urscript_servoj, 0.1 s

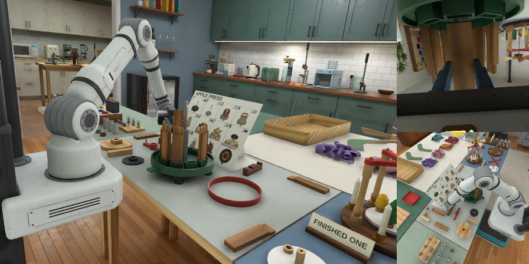R joints -30 45 103 -42 99 -22, 465 58 146, -28 -92 -26, 96 -29 0, 35. Torso joints 409. Base. Camera -151 -797 428, 63 73 -26, 77 -63 7
servoj([-0.5150, 0.7788, 1.8022, -0.7387, 1.7211, -0.3812])
rq_move(174)
set_torso([0.409])
set_base([0.000, 0.000, 0.0000])

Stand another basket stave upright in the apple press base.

servoj([-0.5155, 0.7843, 1.7977, -0.7382, 1.7210, -0.3805])
rq_move(197)
set_base([0.000, 0.000, 0.0001])
